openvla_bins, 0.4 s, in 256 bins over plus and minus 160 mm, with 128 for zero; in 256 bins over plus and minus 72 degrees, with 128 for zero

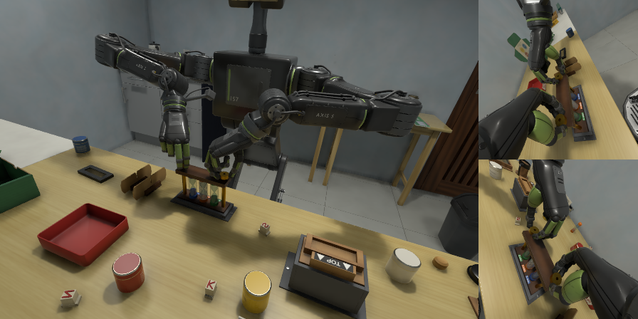R -161 5 664, -7 87 49, 21 49 -84, 18, tips 16 31 124, 23 64 126, 6 64 125, -11 42 56, -22 42 51. L -39 37 621, -7 87 49, 100 9 -3, 18, tips 15 -30 124, 24 -62 125, 7 -63 125, -10 -41 58, -22 -41 52. Base. Camera 466, 7 -88 -48

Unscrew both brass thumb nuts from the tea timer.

127 128 128 129 107 117 56 128 116 130 129 134 129 128 134 129 128 128 128 128 128 128 128 128 128 129 107 116 54 127 141 131 129 121 129 128 120 130 128 128 128 128 127 128 128 128 128
